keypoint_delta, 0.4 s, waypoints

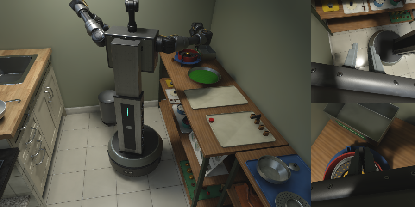R 449 880 2094, 39 76 52, 80 0 -60, 8. L -321 865 1972, 63 77 -14, -22 1 -98, 24. Base. Camera 1061, 2 62 79, 100 -2 0

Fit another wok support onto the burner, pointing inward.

R478507559508500497495499506 L500500500 B500500500
